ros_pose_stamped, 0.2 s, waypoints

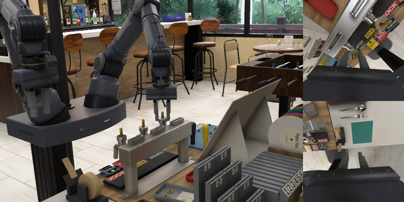R 431 -412 311, 0 0 -100, 0 -100 0, 30. L 476 69 172, 0 0 -100, -83 -55 0, 31. Base. Camera 1292 -952 579, -63 74 -25, 77 64 -4
right_pose: {position: {x: 0.4306, y: -0.4119, z: 0.3115}, orientation: {x: 1.000, y: 0.001, z: -0.001, w: 0.001}}
right_gripper: {position: 0.0296}
left_pose: {position: {x: 0.4764, y: 0.0686, z: 0.1725}, orientation: {x: -0.880, y: 0.474, z: 0.001, w: 0.001}}
left_gripper: {position: 0.0312}
base: {forward: 0.0000, left: 0.0000, turn_left: 0.000}

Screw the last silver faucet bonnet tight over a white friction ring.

right_pose: {position: {x: 0.4304, y: -0.4120, z: 0.3115}, orientation: {x: 1.000, y: 0.001, z: -0.001, w: 0.002}}
left_pose: {position: {x: 0.4763, y: 0.0681, z: 0.1719}, orientation: {x: -0.734, y: 0.679, z: 0.001, w: 0.001}}
left_gripper: {position: 0.0000}
